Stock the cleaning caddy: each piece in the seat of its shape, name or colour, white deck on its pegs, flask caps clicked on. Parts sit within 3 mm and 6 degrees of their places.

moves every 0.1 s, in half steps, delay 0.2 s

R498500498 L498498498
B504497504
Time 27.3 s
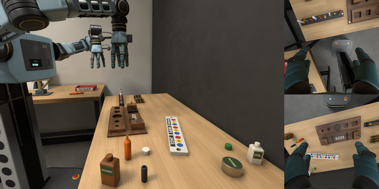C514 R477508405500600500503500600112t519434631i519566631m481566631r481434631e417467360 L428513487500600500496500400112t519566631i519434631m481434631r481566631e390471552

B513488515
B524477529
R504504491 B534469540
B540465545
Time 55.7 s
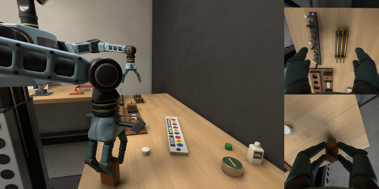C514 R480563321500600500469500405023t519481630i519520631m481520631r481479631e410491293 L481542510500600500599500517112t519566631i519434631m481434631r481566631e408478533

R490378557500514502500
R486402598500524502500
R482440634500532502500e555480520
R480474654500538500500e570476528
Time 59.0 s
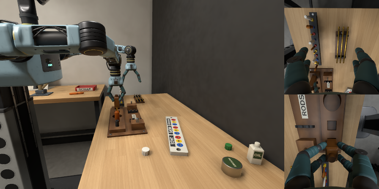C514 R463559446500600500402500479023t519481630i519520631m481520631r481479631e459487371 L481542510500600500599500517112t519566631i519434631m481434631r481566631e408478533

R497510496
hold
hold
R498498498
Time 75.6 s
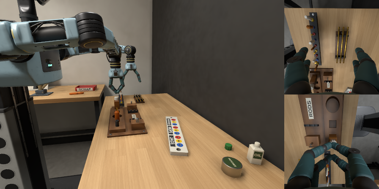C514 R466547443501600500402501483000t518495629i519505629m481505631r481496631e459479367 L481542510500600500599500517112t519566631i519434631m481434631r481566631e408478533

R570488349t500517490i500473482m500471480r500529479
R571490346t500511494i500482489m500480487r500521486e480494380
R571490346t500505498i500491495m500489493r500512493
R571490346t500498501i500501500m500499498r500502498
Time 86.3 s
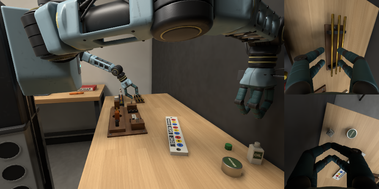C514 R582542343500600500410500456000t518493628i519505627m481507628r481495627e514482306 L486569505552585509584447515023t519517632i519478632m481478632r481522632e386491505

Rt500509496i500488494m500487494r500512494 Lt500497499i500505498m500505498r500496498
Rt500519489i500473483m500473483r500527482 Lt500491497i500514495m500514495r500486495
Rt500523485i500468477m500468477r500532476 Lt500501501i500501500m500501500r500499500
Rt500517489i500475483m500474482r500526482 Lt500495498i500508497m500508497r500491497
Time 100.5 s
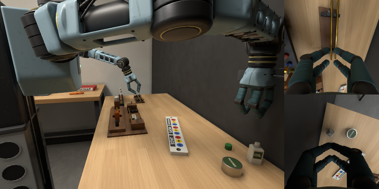C514 R582542343500600500410500456000t518494628i519504626m481506627r481495627e514482306 L491561500545589506588455516009t519513631i519487631m481487631r481513631e394488506

Rt500495502r500495502 L498538521502500491500
Rm500504502
Rt500508496i500489494m500488494r500512494 L498506500
Rt500520489i500473483m500473483r500527482
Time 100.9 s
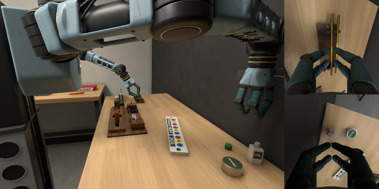C514 R582542343500600500410500456005t518489630i519510628m481511628r481491629e514482306 L491568506552585508584448514009t519513631i519487631m481487631r481513631e392491506

Rt500524486i500468477m500467477r500532476
Rt500517490i500476483m500474482r500525482
Rt500511494i500484490m500482489r500517489
Rt500504498i500493496m500491496r500509495
Rt500498502i500502502m500501501r500499501
Rt500495502i500507503m500505502r500495502
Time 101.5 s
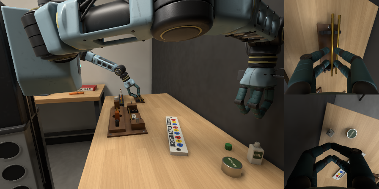C514 R582542343500600500410500456000t518493628i519505626m481506627r481495627e514482306 L491569506552585508584447515009t519513631i519487631m481487631r481513631e392491506

Rt500496502m500505502
Rt500501499i500498499m500497499r500503499
Rt500514493i500481489m500481489r500519489
Rt500523486i500468477m500468477r500531477
Rt500519489i500474481m500472480r500527480
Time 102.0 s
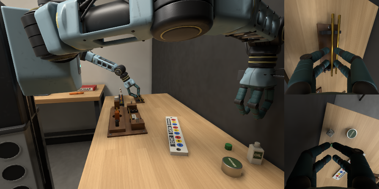C514 R582542343500600500410500456000t518493628i519505627m481507627r481495627e514482306 L491569506552585508584447515009t519513631i519487631m481487631r481513631e392491506

Rt500512494i500483489m500481488r500519488
Rt500506497i500492495m500490494r500510494
Rt500499501i500501501m500499500r500501500
Rt500495502i500507503m500506502r500495502 L500500500
Rt500495502m500505502r500495502 L506508501502498500500
L510514500
Rt500510496i500487493m500486493r500514493 L512518500
Rt500521489i500472482m500472482r500528482 L512518500
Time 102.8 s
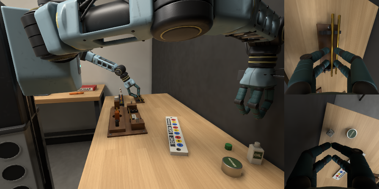C514 R582542343500600500410500456004t518489630i519509628m481510628r481491628e514482306 L491569506552585509584447515009t519513631i519487631m481487631r481513631e393491506

Rt500524486i500468477m500468477r500532477 L509516502
Rt500517490i500476484m500475483r500525482 L506512501
Rt500510494i500485491m500483490r500517490
Rt500504498i500494497m500492496r500508496 L502504500
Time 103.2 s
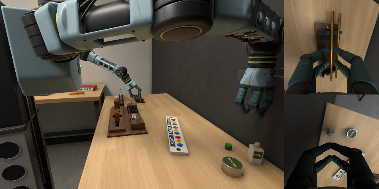C514 R582542343500600500410500456000t518494628i519504626m481506627r481496627e514482306 L494573507552585509584447515009t519513631i519487631m481487631r481513631e396491506

Rt500498501i500503502m500502501r500498501
Rt500496502i500507503m500505502r500495502
Rt500496502
Lt500501500r500501501
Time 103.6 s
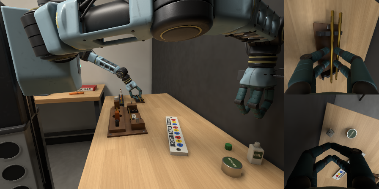C514 R582542343500600500410500456000t518492629i519506627m481507627r481494628e514482306 L494573507552585509584447515009t519513631i519487631m481487631r481513631e397491506

Rt500510496i500486493m500486493r500514493
Rt500521488i500472482m500472482r500528481 Li500499500
Rt500523485i500468477m500468477r500532476 Lt500501501
Rt500516490i500477484m500475484r500525483 Lr500502501
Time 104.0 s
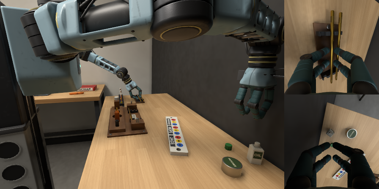C514 R582542343500600500410500456000t518493629i519505627m481507627r481495627e514482306 L494573507552585509584447515009t519513631i519488631m481487631r481512631e397491506

Rt500510495i500485491m500484491r500516490
Rt500503498i500494497m500493496r500507496
Rt500497502i500503502m500502502r500498502
Rt500495502i500506503m500505502r500496502
Rr500496502 Lt500495500i500504500m500504500r500496500
Rt500501500i500499500m500499499r500501499 Lr500495500
Rt500513494i500483491m500483491r500517490 Lt500495500i500504500m500505500
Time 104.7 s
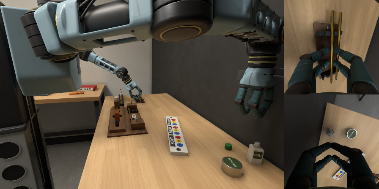C514 R582542343500600500410500456003t518490630i519508628m481509629r481492629e514482306 L494573507552585509584447515008t519512631i519487631m481488631r481512631e397491506

Rt500523487i500470479m500470479r500530479 Lt500499500i500501500m500501500r500499500
Rt500520487i500472479m500471479r500528479 Lt500496498i500506498m500506498r500495498
Rt500513493i500481488m500480488r500519488 Lt500493496i500511495m500511495r500490495
Rt500506497i500490494m500489494r500511494 L498494498t500491496i500513494m500513494r500487494
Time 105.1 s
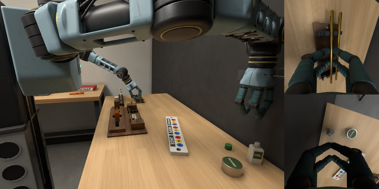C514 R582542343500600500410500456000t518494628i519504626m481506627r481496627e514482306 L494573507552585509584447515004t519509632i519489631m481489632r481510632e397491506

Rt500500501i500499500m500499500r500501500 L498482498t500492496
Rt500496502i500506502m500505502r500495502 L497460494500500502500
Rt500496502i500505502 L498432480499500506500m500512494
L498418454497500517500e508472499
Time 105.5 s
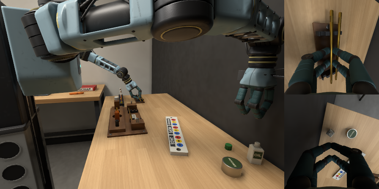C514 R582542343500600500410500456000t518493629i519505627m481507627r481494628e514482306 L494572507552585509584447515001t519508631i519490631m481490631r481508631e396491506

Rt500507497i500491496m500490496r500510496 L497428407494500534500e549460499
Rt500518490i500476486m500475485r500525485 L498452368493500548500
Rt500524485i500468477m500467476r500532476 L496476344490500557500
Rt500516490i500476484m500475483r500524483 L496488336491500561500
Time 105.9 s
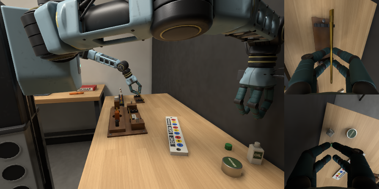C514 R582542343500600500410500456000t518493629i519506627m481507628r481494628e514482306 L494560497542591507589458516001t519508630i519490631m481490631r481508631e401486506

Rt500510495i500485492m500484491r500516491 L493494332489502563500
Rt500503498i500494497m500493496r500507496 L493498332489502563500
Rt500497502i500504502m500503502r500497502 L493498330489500563500
Rt500496502i500505502m500504502r500496502 L493500330489500563500e650504407
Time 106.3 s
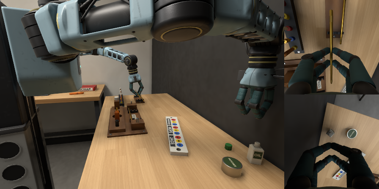C514 R582542343500600500410500456000t518494628i519504627m481506627r481495627e514482306 L493558470508600502598491517001t519508630i519490631m481490631r481508631e426481501

Ri500505502 L493500330489500563500
Rt500501499i500499500m500499499r500501499 L494506336489500561500
Rt500513493i500483491m500483490r500517490 L494520347488500555500
Rt500522487i500470480m500470479r500530479 L492534371490500547500
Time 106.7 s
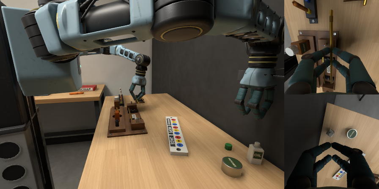C514 R582542343500600500410500456002t518490630i519509628m481509629r481492629e514482306 L492558442472596496594528517001t519508630i519490631m481491631r481508631e450483484

Ri500472479m500471479r500528478 L493544416493500530500
Rt500513493i500480487m500480487r500520487 L494542456497500515500
Rt500506497i500489494m500489494r500511494
Rt501500500i500499499m500499499r500501499 L497512496
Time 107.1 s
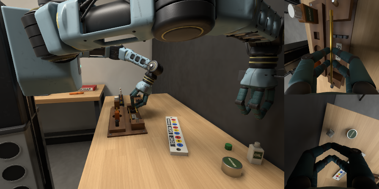C514 R582542343500600500410500456000t518494628i519504627m481506627r481496627e514482306 L491564422448585492584552515001t519508630i519490631m481491631r481508631e461492469

Rt500496502i500505502m500505502r500495502
Rt500496502i500505502
hold
Rt500507497i500491496m500490496r500510496
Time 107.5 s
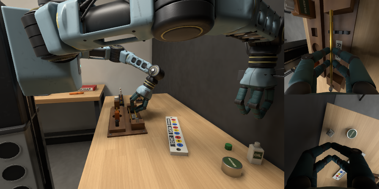C514 R582542343500600500410500456000t519492629i519507628m481508628r481493628e514482306 L491566421448585492583553515001t519508630i519490631m481491631r481508631e461494468

Rt500518490i500476485m500475485r500525485
Rt500524485i500468476m500467476r500532475
Rt500517490i500476483m500475483r500525482
Rt500510495i500484491m500483490r500517490
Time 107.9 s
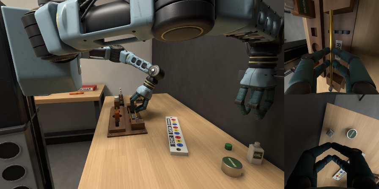C514 R582542343500600500410500456000t518494628i519505627m481506627r481495628e514482306 L491566421448585492584553515001t519508630i519490631m481491631r481508631e461494469

Rt500504498i500493497m500492496r500507496
Rt500497502i500503502m500502501r500498501
Rt500496502i500505502m500505502r500496502 Lt500494498i500513494
hold
Ri500502501
Rt500509496i500488494m500488494r500512494
Rt500519490i500474484m500474484r500526483
Rt500523486i500468477m500467477r500532476
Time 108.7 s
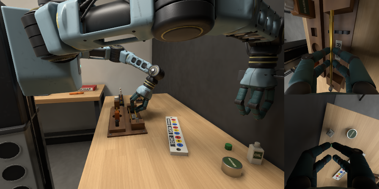C514 R582542343500600500410500456002t518490630i519509629m481510629r481492629e514482306 L491566421448585492584553515002t519509631i519491631m481491631r481508631e461494469

Rt500517490i500475483m500474483r500525482
Rt500511494i500484490m500483490r500516490
Rt500504498i500493496m500492496r500508496
Rt500498501i500503501m500502501r500498501
Rt500496502i500505502m500504502r500496502 L496502501498500500500
Rt500497501r500496501 L494510503496500501500
Rt500502499i500497499m500496498r500504498 L494516503
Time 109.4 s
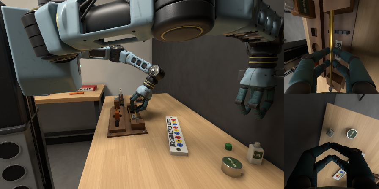C514 R582542343500600500410500456000t518492629i519506627m481507628r481494628e514482306 L491566421448585492584553515002t519509631i519491631m481491631r481508631e461494469

Rt500514492i500481489m500480488r500520488 L496518503
Rt500523486i500469477m500469477r500531477 L496518503
Rt500518489i500474481m500473481r500527481 L498518500
Rt500511494i500483489m500482489r500518488 L496518501
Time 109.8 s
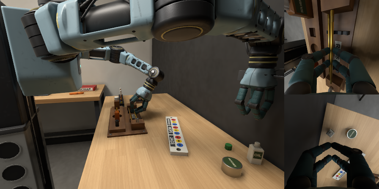C514 R582542343500600500410500456000t518494628i519505627m481506627r481495627e514482306 L490569421447584490583554514002t519509631i519491631m481491631r481508631e461495469

Rt500505498i500492496m500491495r500509495 L498520500
Rt500498501i500501501m500501500r500499500 L498516502
Rt500495502i500506502m500505502r500495502 L498510502
Ri500505502
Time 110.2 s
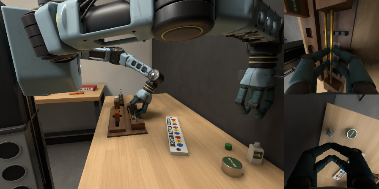C514 R582542343500600500410500456000t518494628i519505627m481506627r481495627e514482306 L490573421447584490583554514002t519509631i519491631m481491631r481508631e461497468

L496500501
Rt500509496i500488494m500487494r500513494
Rt500520489i500473483m500473483r500527482
Rt500523486i500468477m500468477r500532476
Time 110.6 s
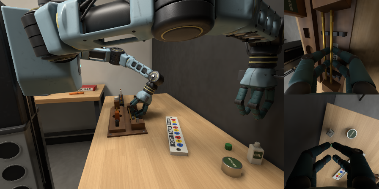C514 R582542343500600500410500456004t518489630i519509629m481510629r481491629e514482306 L490573421447584490583554514001t519508631i519491631m481491630r481508631e461498468

Rt500517490i500476483m500474482r500526482
Rt500511495i500484491m500483490r500517490
Rt500504498i500493496m500492496r500508496
Rt500498501i500503501m500501501r500499501
Rt500496502i500506502m500505502r500496502
Rt500496502r500496502
Rt500501500i500499500m500498499r500502499
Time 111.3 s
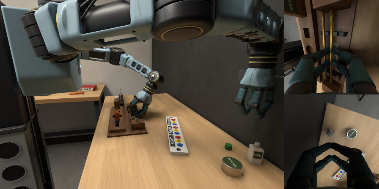C514 R582542343500600500410500456000t518492628i519506627m481507628r481494628e514482306 L490573421447584490583553514001t519508631i519491631m481491630r481508631e461498468

Rt500513493i500482490m500482489r500518489
Rt500522486i500469479m500469478r500531477
Rt500519488r500528479
Rt500512493i500482488m500481488r500519487
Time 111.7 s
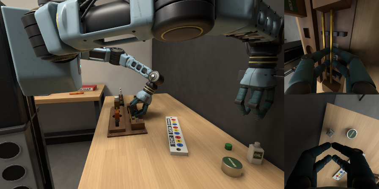C514 R582542343500600500410500456000t518494628i519505627m481506627r481495627e514482306 L490573421447584490583553514001t519508631i519491631m481491630r481508631e461498468

Rt500506498i500491495m500490495r500511494
Rt500499501i500499500m500499500r500501500 Lt500494498i500510496m500509496r500490496
Rt500495502i500506502m500505502r500495502 Lt500498499i500504498m500504498r500496498
Rm500505502 Lt500501500i500499500m500499500r500501500
Ri500505502 Lt500503500i500497500m500497500r500503500
Rt500508496i500490495m500489494r500511494 Lt500503500
Rt500519490i500475485m500474484r500526484
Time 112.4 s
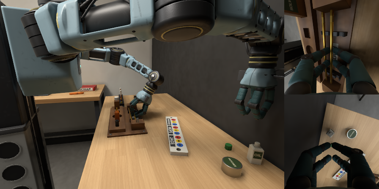C514 R582542343500600500410500456004t518489629i519509628m481510629r481491629e514482306 L490573421447584490583553514004t519510631i519489631m481489631r481510631e461498468

Rt500523486i500468477m500467477r500532477
Rt500518490i500474482m500473482r500526481 L504488501i500498500r500502500
Rt500511494i500482489m500481489r500518489 L511474506t500502500m500498500
Rt500505498i500491495m500490495r500510495 L515450524499500496500t500502500i500499500m500500501
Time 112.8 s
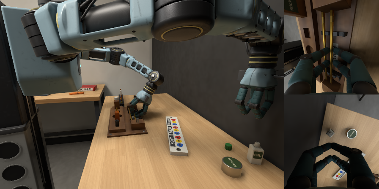C514 R582542343500600500410500456000t518495627i519504626m481506627r481496627e514482306 L491573421447584490583554514007t519511631i519488630m481488630r481511631e461497468

Rt500499501i500501500m500499500r500501500 L511432549500500490500
Rt500495502i500506502m500505502r500495502 L509440590503500483500
L507462625504500477500
Rt501500500i500499500m500499499r500501499 L507482647505500475500m500500499
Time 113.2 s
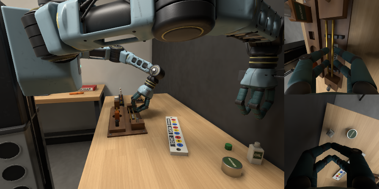C514 R582542343500600500410500456000t518492629i519507627m481508628r481494628e514482306 L493564428452587491586549514010t519513631i519487631m481487631r481513631e459491474

Rt500512494i500483491m500482490r500518490 L509492657505500473500m500499499
Rt500522487i500470479m500469478r500530478 L509496657505500471500
Rt500520487i500472479m500471478r500529478 L509498657505500471500m500499500e428480564
Rt500514492i500479486m500478485r500522485 L507498657507500470500
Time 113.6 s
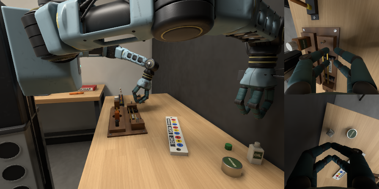C514 R582542343500600500410500456000t518494627i519504626m481506627r481496627e514482306 L495562454466594493592535515010t519513631i519487631m481487631r481513631e447487488

Rt500508496i500488493m500486492r500513492 L507498657507500470500
Rt500502500i500497499m500495498r500505498 L507498659507500470500
Rt500495502i500506503m500505502r500495502 L509500657507500472500
Rt500495502i500507503m500506502r500495502 L507508649507500472500
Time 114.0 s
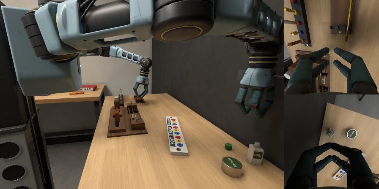C514 R582542343500600500410500456000t519493628i519505626m481506627r481495627e514482306 L497562484485599496597516517010t519513631i519487631m481487631r481513631e434485497

L507516635505500475500
Rt500507497i500490495m500490495r500510495 L504526601505500481500
Rt500519490i500474484m500474484r500525484 L502532565504500487500
Rt500524486i500467477m500467477r500532477 L501526528
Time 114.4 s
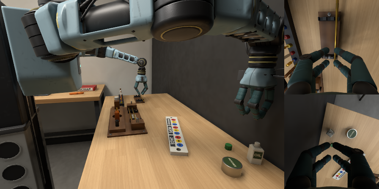C514 R582542343500600500410500456003t519490629i519509628m481510628r481492628e514482306 L499564504497600498599503517010t519513631i519487631m481487631r481513631e427487501

Rt500518489i500475482m500473481r500526481
Rt500511494i500483489m500482489r500518489
Rt500505498i500492496m500491496r500510495
Rt500499501i500501500m500500501r500501500
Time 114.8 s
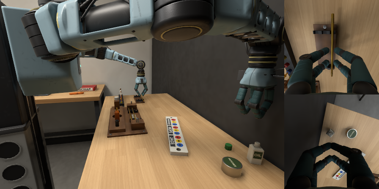C514 R582542343500600500410500456000t519494628i519504626m481506627r481495627e514482306 L499568508500600499599500517010t519513631i519487631m481487631r481513631e426489501

Rt500495503i500506503m500505503r500495503
Rt500496502i500506502m500505502r500495502
Rt500499500i500501501m500500499r500499500
Rt500512494i500484491m500483490r500517490
Rt500522487i500470480m500470479r500530479
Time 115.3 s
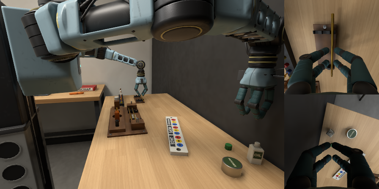C514 R582542343500600500410500456003t519490630i519509628m481510629r481491629e514482306 L499568508500600499599500517010t519513631i519487631m481487631r481513631e426489501

Rt500521487i500471478m500471478r500530477
Rt500513492i500480487m500479487r500521486
Rt500507497i500489494m500488494r500512493
Rt500501500i500498499m500497499r500503499
Rt500495503i500507503m500505503r500495503
Rt500495502m500505502r500495502
Ri500505502
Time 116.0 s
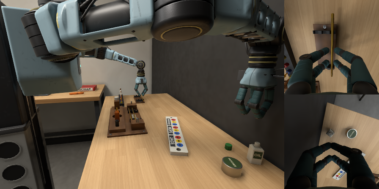C514 R582542343500600500410500456000t519492629i519506627m481507628r481494628e514482306 L499568508500600499599500517010t519513631i519487631m481487631r481513631e426489501

Rt500506497i500492496m500492496r500508496
Rt500517491i500476486m500476486r500524486 L498504500
Rt500524485i500467476m500467476r500533475 L500514500502498500500
Rt500517490i500476483m500474482r500526482 L500520500
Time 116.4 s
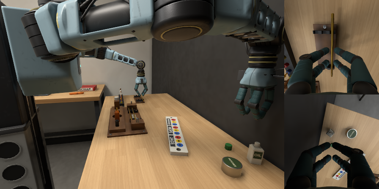C514 R582542343500600500410500456000t519493628i519505626m481506627r481495627e514482306 L499568508500600499599500517010t519513631i519487631m481487631r481513631e426489501

Rt500511495i500485491m500483490r500517490 L500522500
Rt500504499i500494497m500492496r500508496 L498520500
Rt500498502i500503502m500501501r500499501 L498516498
Rt500496502i500506503m500505502r500496502 L498512498
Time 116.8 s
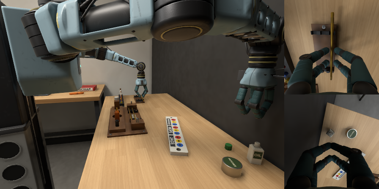C514 R582542343500600500410500456000t519493628i519504626m481506627r481495627e514482306 L500571508500600500598500518010t519513631i519487631m481487631r481513631e427490501

Rr500496501
Rt500503498i500496497m500495497r500505497
Rt500515492i500480488m500479488r500521487 L498500500
Rt500523485i500468476m500468476r500532476
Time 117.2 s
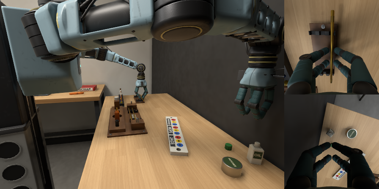C514 R582542343500600500410500456002t519490630i519508628m481509628r481492628e514482306 L500573508500600500598500518010t519513631i519487631m481487631r481513631e428491501

Rt500517489i500476483m500474482r500525482
Rt500510495i500485491m500483490r500517490
Rt500504499i500494497m500492496r500508496
Rt500497502i500503502m500502501r500498501
Rt500495502i500506503m500505502r500495502
hold
Rt500499500i500501500m500501500r500498500
Rt500512495i500484492m500484492r500515492
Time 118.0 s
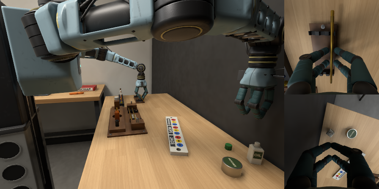C514 R582542343500600500410500456001t519490630i519507628m481509628r481493628e514482306 L500573508500600500598500518010t519513631i519487631m481487631r481513631e428491501

Rt500522487i500471480m500471480r500529480
Rt500522486i500470478m500470478r500531477 Lt500496500i500504500m500504500r500496500
Rt500516491i500478485m500477485r500523484
Rt500509495i500486491m500486491r500515491 Lt500496500m500504500r500496500
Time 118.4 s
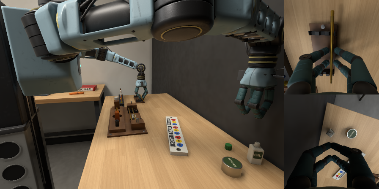C514 R582542343500600500410500456000t519494628i519504626m481505627r481496627e514482306 L500573508500600500598500518009t519513631i519487631m481487631r481512631e428491501

Rt500503499i500495497m500494497r500506497 Li500504500m500504500r500495500
Rt500496502i500505502m500504502r500496502 Lt500498499i500503499m500503499r500496499
Rt500496502i500506502m500505502r500495502 Lt500495497i500508496m500508496r500492496
Ri500505502 Lt500492496i500512494m500513494r500487493
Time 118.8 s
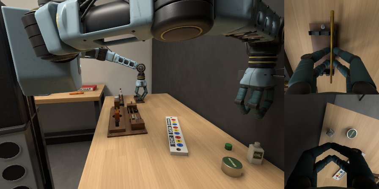C514 R582542343500600500410500456000t519493628i519505626m481506627r481495627e514482306 L500573508500600500598500518004t519510631i519490631m481489631r481510632e428491501

Rt500506497i500492496m500491496r500509496 Lr500488494
Rt500517490i500476486m500476485r500524485 L498494498
Rt500523485i500468477m500467476r500532476 L498482498
Rt500516491i500477485m500476484r500524484 L496466491500500502500
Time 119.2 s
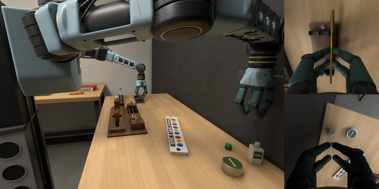C514 R582542343500600500410500456000t519493628i519506627m481507627r481494627e514482306 L500573508500600500598500518002t519509630i519491630m481490631r481508630e428491501

Rt500510496i500486492m500484491r500515491 L496450470499500506500
Rt500503499i500495498m500494497r500506497 L495446438498500511500e515470493
Rt500497502i500504502m500503502r500497502 L496458399497500519500
Rt500496502i500506503m500505502r500495502 L494476369497502525500
